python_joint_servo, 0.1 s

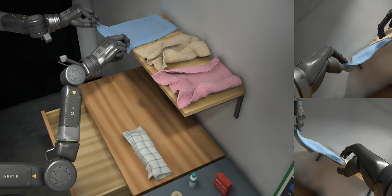R joints 75 14 -43 94 4 -51 42, 697 -8 1114, 81 26 -53, 50 17 85, 40, tips 15 19 124, 24 74 126, 6 74 125, -10 40 66, -21 39 60. L joints 109 53 -87 107 10 -44 83, 671 192 1129, 84 -14 -53, -52 9 -85, 0, tips 15 -38 125, 25 -51 126, 9 -52 126, -10 -43 56, -22 -42 51. Torso joints 190. Base. Camera 348 -911 1771, 32 66 -68, 89 -45 -1
right.servo_j([1.311, 0.252, -0.751, 1.639, 0.066, -0.883, 0.740])
right.gripper.move(0.040)
right.move_thumb(0.015, 0.019, 0.124)
right.move_index(0.024, 0.074, 0.126)
right.move_middle(0.006, 0.074, 0.125)
right.move_ring(-0.010, 0.040, 0.066)
right.move_little(-0.021, 0.039, 0.060)
left.servo_j([1.895, 0.930, -1.525, 1.863, 0.173, -0.775, 1.456])
left.gripper.move(0.000)
left.move_thumb(0.015, -0.038, 0.125)
left.move_index(0.025, -0.051, 0.126)
left.move_middle(0.009, -0.052, 0.126)
left.move_ring(-0.010, -0.043, 0.056)
left.move_little(-0.022, -0.042, 0.051)
torso.move(0.190)
base.move(0.000, 0.000, 0.000)

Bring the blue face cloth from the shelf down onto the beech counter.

right.servo_j([1.322, 0.262, -0.754, 1.612, 0.108, -0.841, 0.723])
right.move_ring(-0.010, 0.039, 0.065)
right.move_little(-0.021, 0.039, 0.059)
left.move_thumb(0.017, -0.063, 0.115)
left.move_index(0.020, -0.037, 0.121)
left.move_middle(0.006, -0.039, 0.119)
left.move_little(-0.021, -0.042, 0.051)
